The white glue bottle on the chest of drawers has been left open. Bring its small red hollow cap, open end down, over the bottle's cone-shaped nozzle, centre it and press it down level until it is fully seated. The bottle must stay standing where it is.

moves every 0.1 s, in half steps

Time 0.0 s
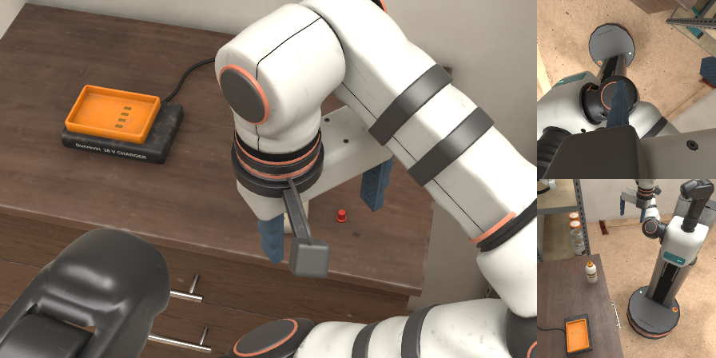C551 R499640341500600500586500552096e548615308

R497500501500500500460
R495506516498506499460
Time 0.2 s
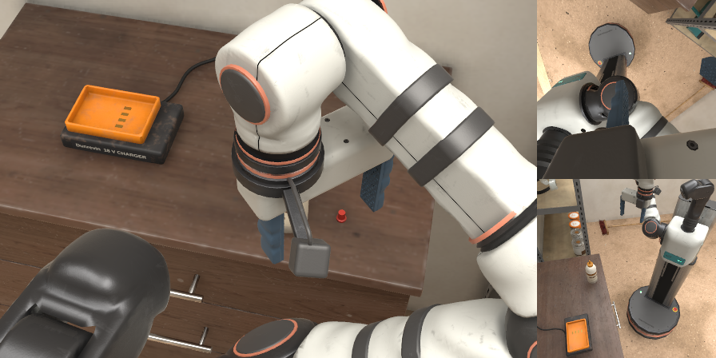C551 R499640341500600500586500551096e548615309

R495516539497514498460
R495530565495522497460
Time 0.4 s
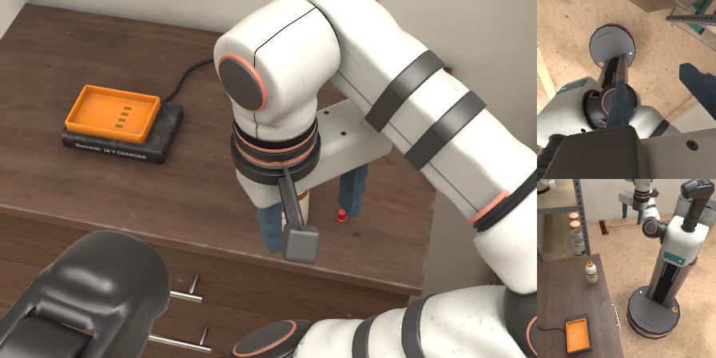C551 R499642346501600498589500546057e548615313

R495544584493528496460
R496552589493532496471
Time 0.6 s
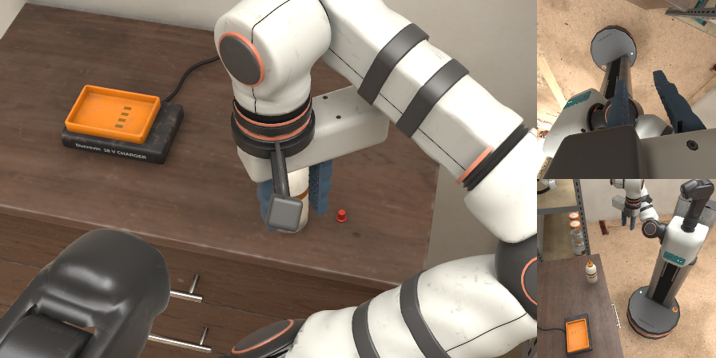C551 R498648356502600495594500535026e549616322

R500554587493534496500
R505556583492536497500
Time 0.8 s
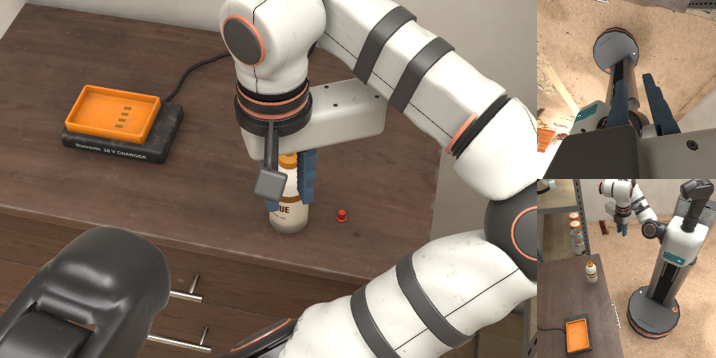C551 R499654366502600491597500523024e549618332

R510556579489536498500
R515554575489534498500
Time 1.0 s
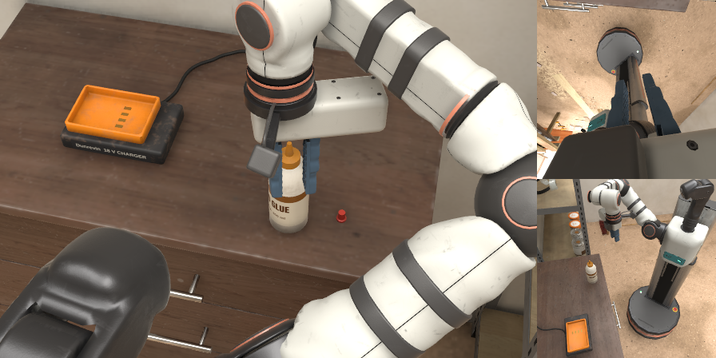C551 R500660374500599486600501509024e549622340

R520552571489532498500
R525548565487534499500
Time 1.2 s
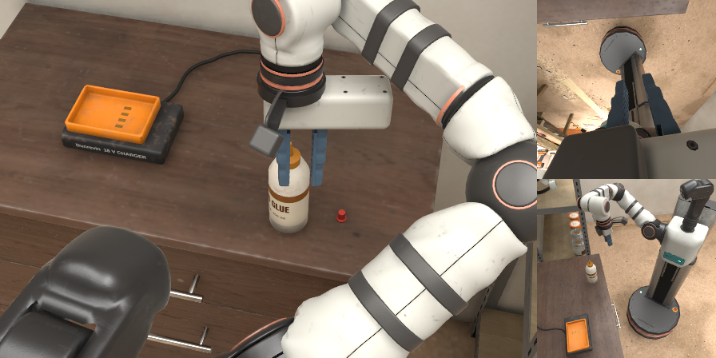C551 R503666382499598481600501497024e549627346

R530546561486534500500
R533546556486532500500
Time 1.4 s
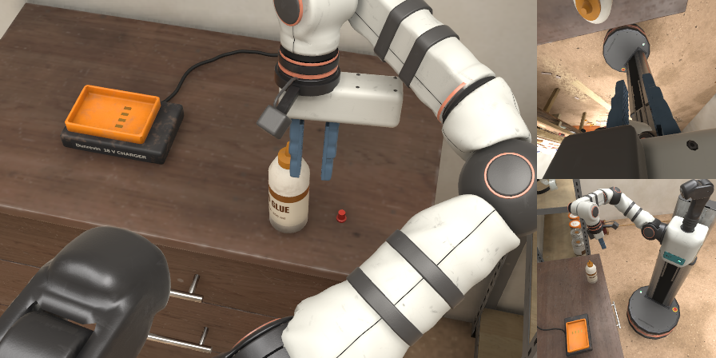C551 R506671388495597475599501484024e549631351

R536546553486532500500
R537548547487532502500
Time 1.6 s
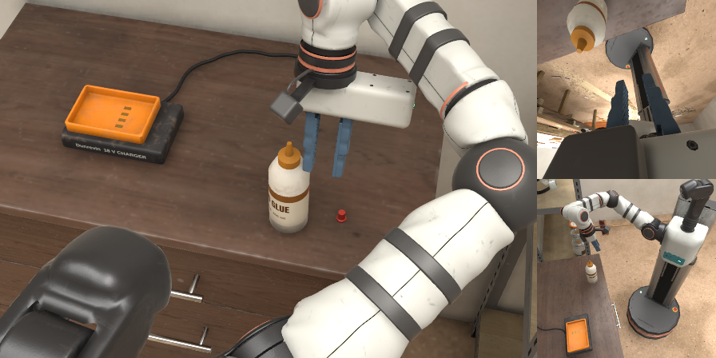C551 R511676394491595470596501472024e549635354

R539548543487532502500
R539550540489534503500
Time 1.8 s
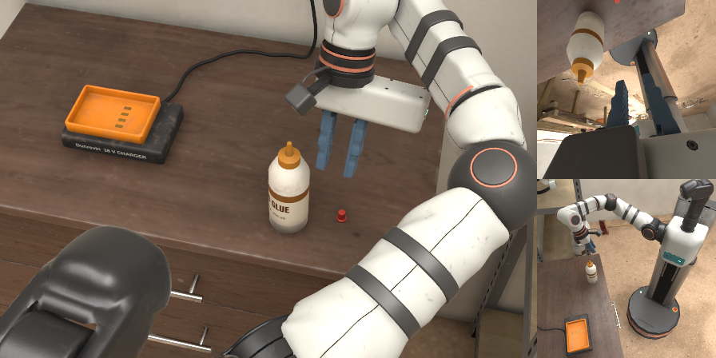C551 R515682399486593466592500461024e549638356

R536550537489534503500
R531552533490534505500
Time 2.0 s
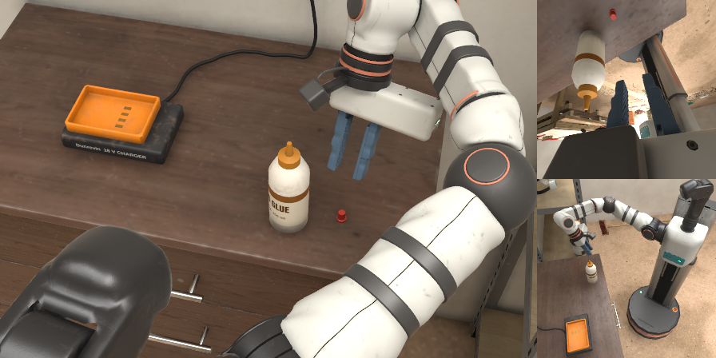C551 R519688403480591464586499449024e549641358

R526554530491534506500
R521556527493534507500
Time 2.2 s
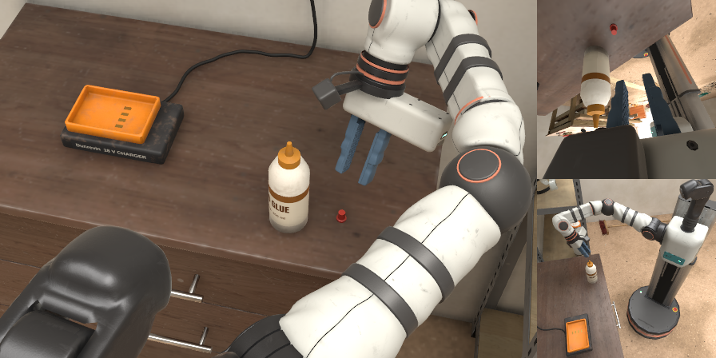C551 R522694406472589464579500438024e548644360

R516556524494534506500
R509558520494534506500
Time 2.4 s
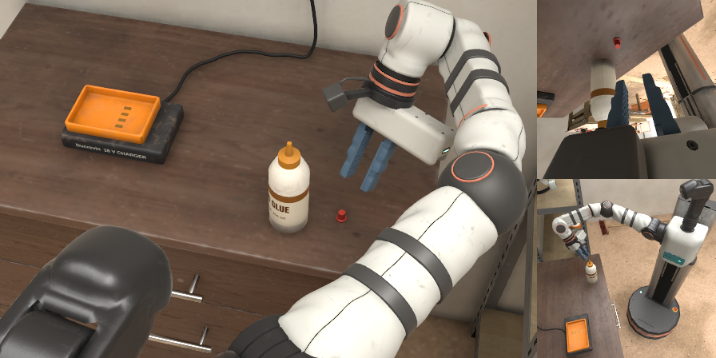C551 R523700409465587466570500429024e548647361

R506556518495534508500
R505550515495532508500
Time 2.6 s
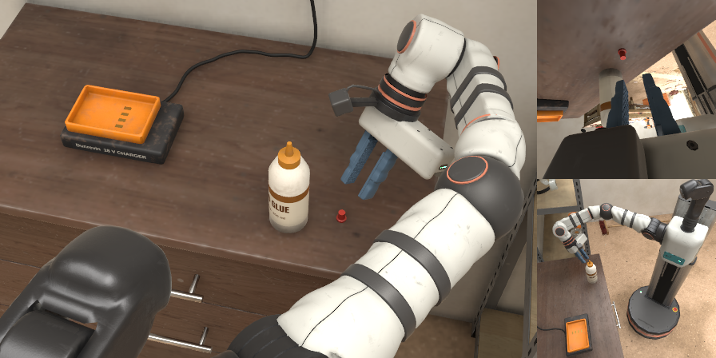C551 R524707411458585468560500420024e548650362

R503544511497528505500
R502532508498522503500
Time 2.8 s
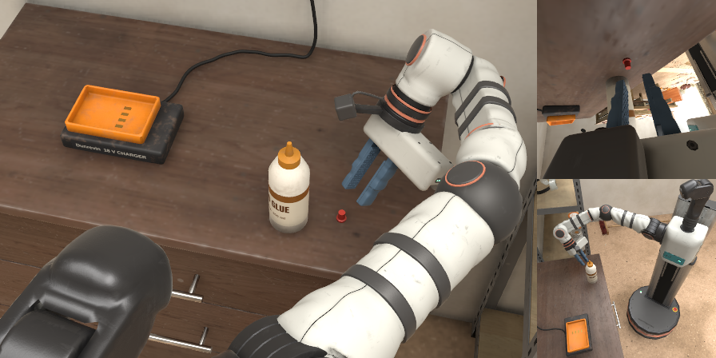C551 R525711412453584471552500415024e548652362

R502520504498514503500
R502512501499508502500
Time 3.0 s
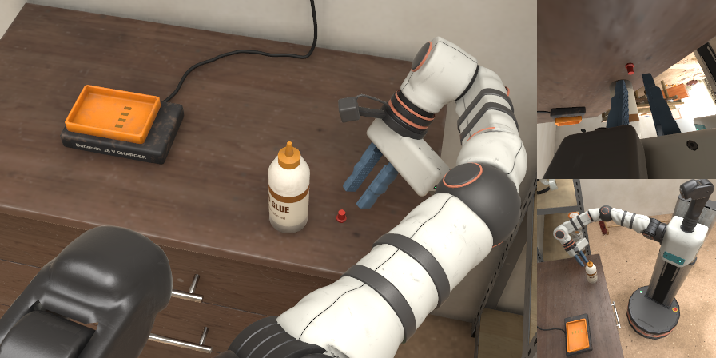C551 R525713413451583473548500412024e548653362

R498504499
hold
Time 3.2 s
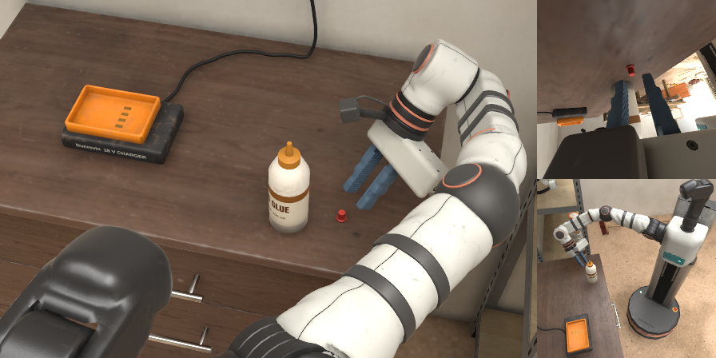C551 R525714413450583473547500412024e548654362

R498498496501500498500
hold
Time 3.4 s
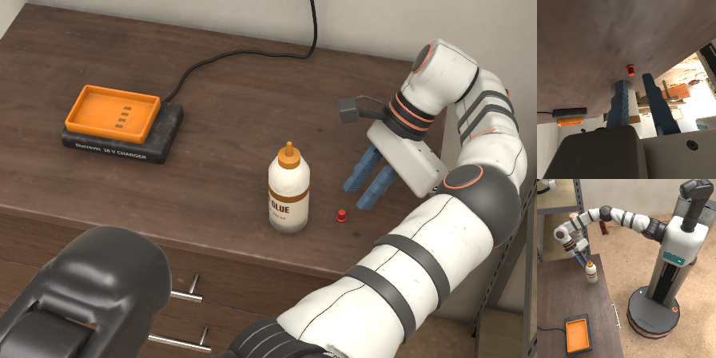C551 R525714413451583474547500412024e549654362

hold
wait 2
R498498496
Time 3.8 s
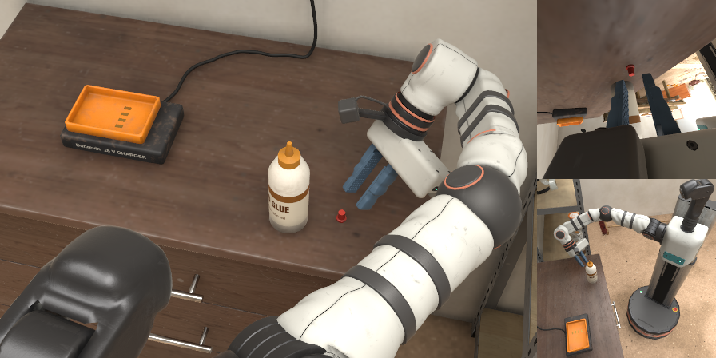C551 R525714413451583474547500412024e549654362

R496496495
hold
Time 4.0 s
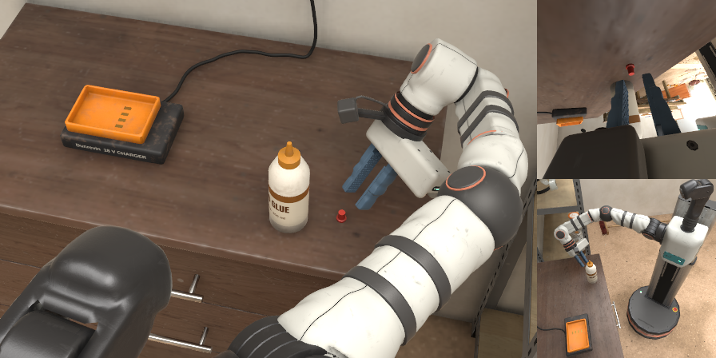C551 R525713413451583474548500412024e549654362

hold
R496502495
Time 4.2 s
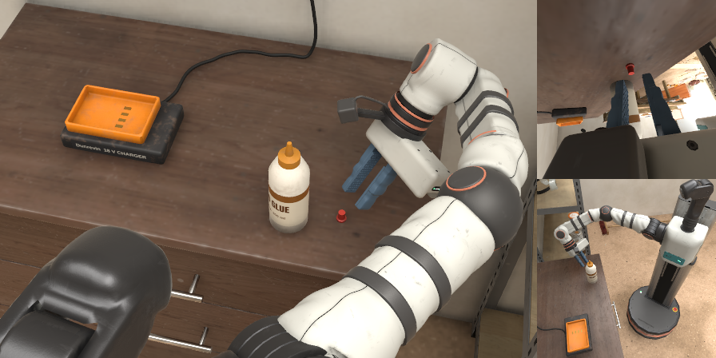C551 R525713413451583474548500412024e549654362

R490512494
R485522491
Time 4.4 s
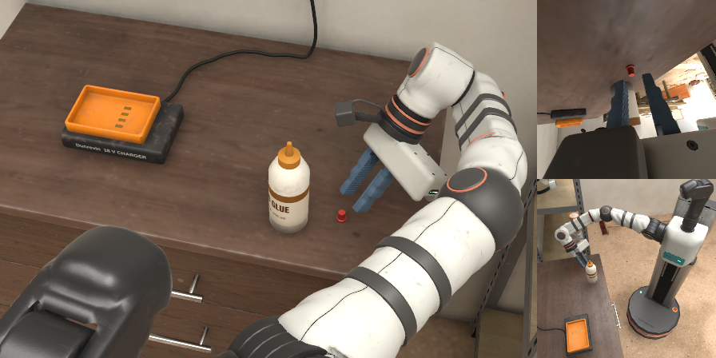C551 R523715412451583474547500412024e549654361

R483526489
R483524489
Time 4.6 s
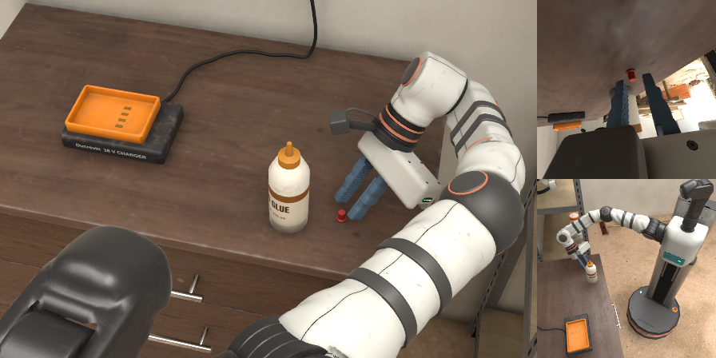C551 R522718411451583473547500412024e549655361

R486518489
R492512490500500500484
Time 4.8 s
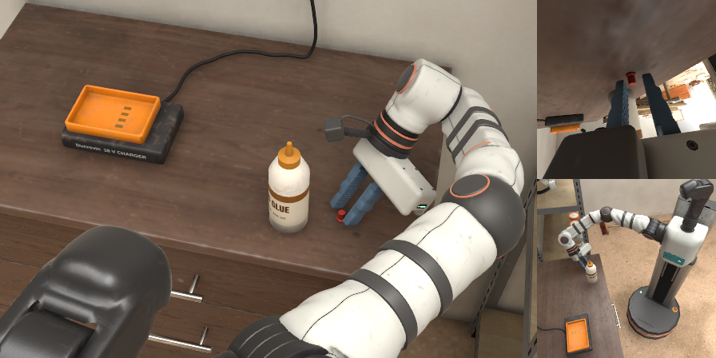C551 R520720410451583473548500412024e550656361

R496508491
R498504492
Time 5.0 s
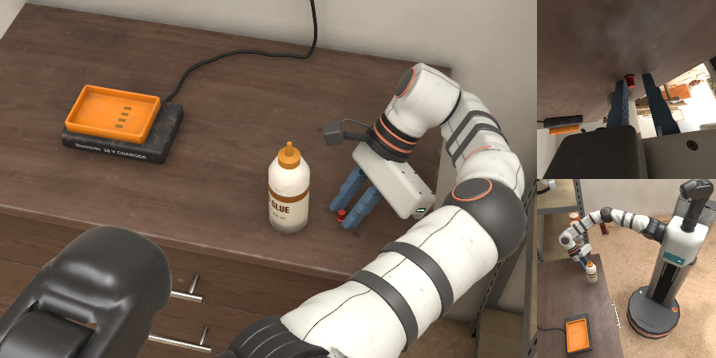C551 R520721410451583473547500412017e550657360

hold
hold
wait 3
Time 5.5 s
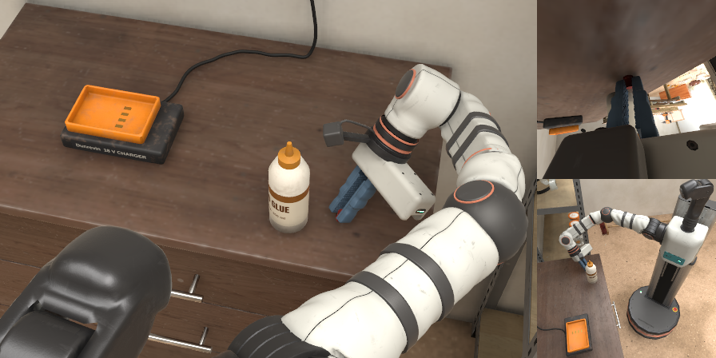C551 R520721409451583473547500412010e551658360

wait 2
R500498496
hold
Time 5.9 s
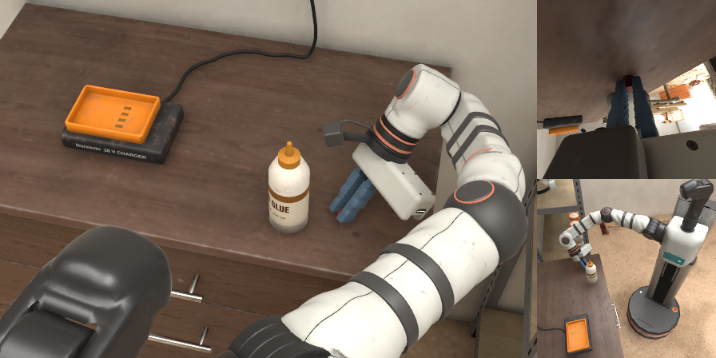C551 R520721409451583473547500412010e551658360

hold
hold
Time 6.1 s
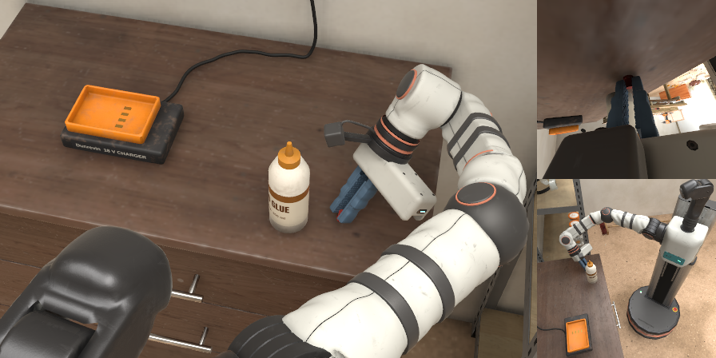C551 R521721409451583473547500412010e551658360

R502478501
R505454508
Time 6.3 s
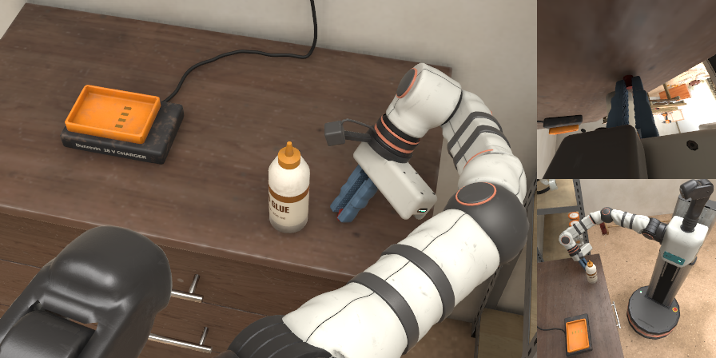C551 R521720410451583473547500412010e551658359

R503430514
R499412513500498500500
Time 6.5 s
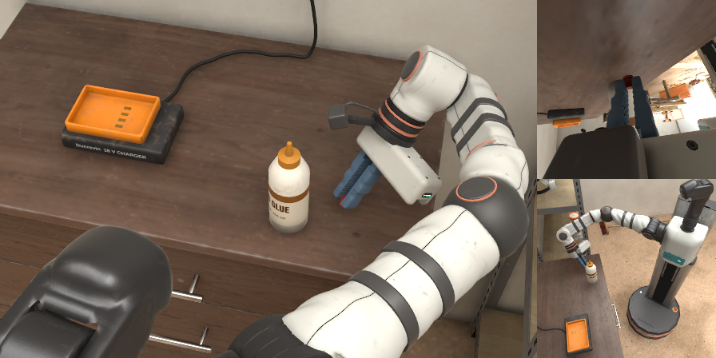C551 R522712411451583473547500412010e550655360

R490404508
R482404503500498500500
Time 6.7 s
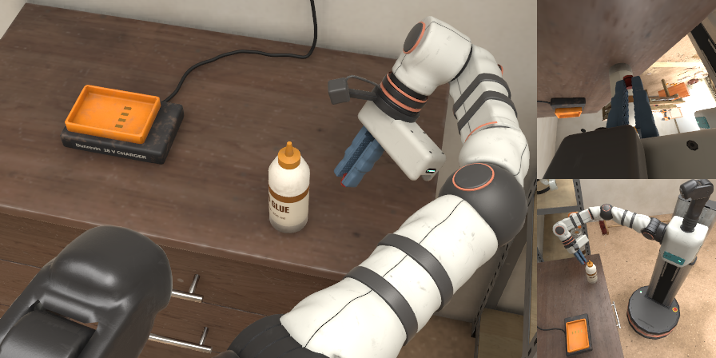C551 R521702413451583473548500412010e549651361

R475404499500498500500
R468406494500498500500
